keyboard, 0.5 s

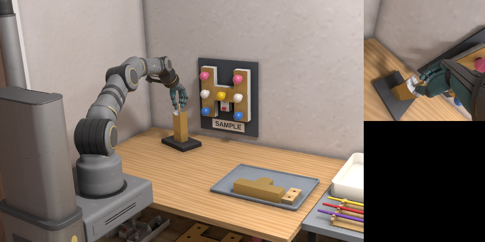R -44 587 1932, 0 100 -1, 61 1 79, 17, tips 13 24 104, 18 53 105, 3 54 105. Base. Camera 759, -2 32 95, 100 5 0

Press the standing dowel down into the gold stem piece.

> r26 w1 index 0 1 0
